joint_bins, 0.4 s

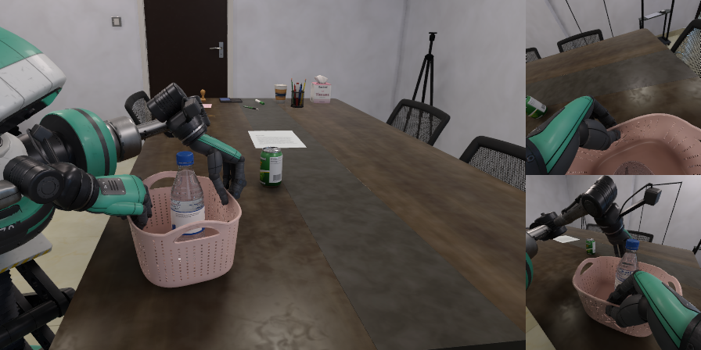R joints 118 36 -79 123 -76 40 -146, 389 129 122, -42 44 -80, 50 84 20, 0, tips 15 39 124, 20 51 126, 4 51 125, -13 50 122, -29 50 109. L joints -26 99 79 137 75 -102 115, 497 289 124, 25 -22 -94, -52 -85 6, 0, tips 14 -40 124, 17 -52 124, 4 -53 124, -13 -53 121, -29 -52 109. Torso joints 47. Camera 969 -314 444, -51 79 -33, 84 55 2

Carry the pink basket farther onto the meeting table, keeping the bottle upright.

124 128 126 128 127 127 125 0 128 128 128 128 128 128 128 128 128 128 128 128 128 128 128 126 126 124 130 124 131 130 2 128 128 128 128 129 128 128 127 129 128 127 128 128 128 128 128
